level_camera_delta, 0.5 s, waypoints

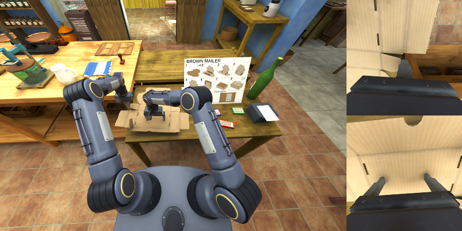R -125 690 460, 0 100 1, -100 0 4, 110. L -339 668 568, -1 100 0, -100 -1 4, 0. Base. Head 2 54. Camera 705, 0 81 58, 100 0 0

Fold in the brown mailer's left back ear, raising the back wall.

R503516497499500497501 L550461498500500499500 B500500500 E501500
